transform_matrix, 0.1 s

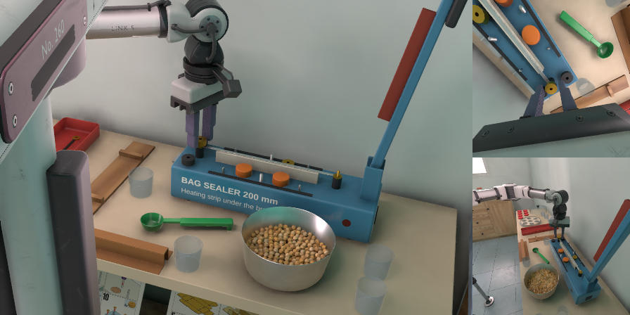R 741 -239 111, 0 0 -100, -80 61 0, 29. Base. Camera -300 -310 710, 85 0 -52, 4 -100 7
matrix: -0.606 -0.795 0.004 0.741 -0.795 0.606 0.001 -0.239 -0.003 -0.003 -1.000 0.111; gripper: 0.029
base: 0.000 0.000 0.000

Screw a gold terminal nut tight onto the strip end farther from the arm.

matrix: -0.170 -0.985 0.002 0.741 -0.985 0.170 -0.003 -0.239 0.002 -0.002 -1.000 0.111
